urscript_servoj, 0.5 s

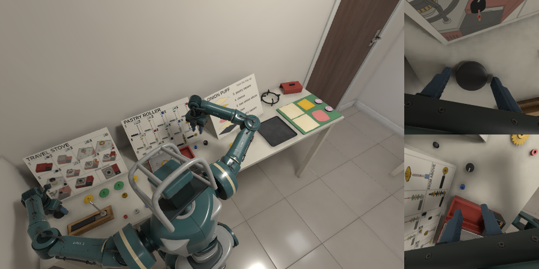R joints 119 72 -95 110 -73 108 -73, 380 -353 201, 0 0 -100, -92 -39 0, 35. L joints 97 48 -112 49 105 -80 -44, 569 469 19, 1 0 -100, -68 -73 0, 75. Torso joints 360. Base. Camera -271 109 1101, 52 -39 -76, -65 -76 -5
servoj([2.0773, 1.2639, -1.6520, 1.9125, -1.2811, 1.8919, -1.2791]) # right
rq_move(174) # right
servoj([1.6852, 0.8355, -1.9501, 0.8609, 1.8245, -1.3927, -0.7595]) # left
rq_move(81) # left
set_torso([0.360])
set_base([0.000, 0.000, 0.0000])

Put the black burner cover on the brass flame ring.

servoj([1.6729, 0.8353, -1.9474, 0.8595, 1.8230, -1.3814, -0.7601]) # left
set_base([0.000, 0.000, -0.0001])
